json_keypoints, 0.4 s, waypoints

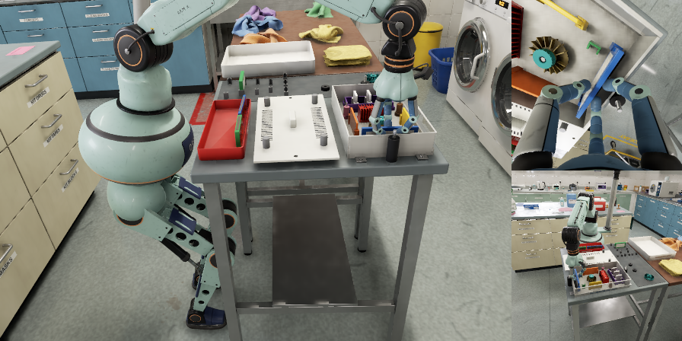R 566 -266 56, 0 5 -100, -6 -100 -5, 23, tips 0 -19 147, 17 9 146, -18 9 147. Base. Camera 276 -1119 513, -3 84 -54, 100 -1 -7
{"arm": {"points": [565.7, -272.3, 176.1, 567.5, -244.4, 57.4, 564.8, -287.1, 55.1], "thumb": [0.0, -18.9, 146.6], "index": [16.8, 8.6, 146.2], "middle": [-18.2, 9.2, 146.8]}, "base": [0.0, 0.0, 0.000]}

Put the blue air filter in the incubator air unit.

{"arm": {"points": [566.2, -267.3, 197.5, 568.3, -240.1, 78.7, 565.6, -283.1, 76.6], "thumb": [0.0, -19.1, 146.6], "index": [16.6, 10.1, 146.7], "middle": [-17.2, 10.6, 146.7]}, "base": [-0.5, -0.3, 0.000]}
